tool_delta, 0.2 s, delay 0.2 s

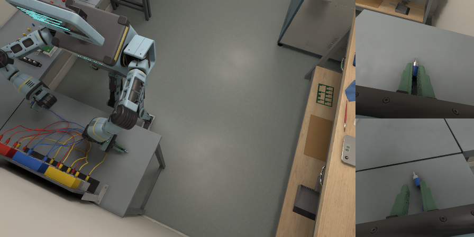R -909 1285 648, -78 58 25, 31 1 95, 22. L -329 1308 347, 75 58 -32, -39 1 -92, 11. Base. Camera 2174, 0 92 38, 100 0 0

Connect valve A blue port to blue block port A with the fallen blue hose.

R497507535514500490500 L499499500500500500490 B500500500
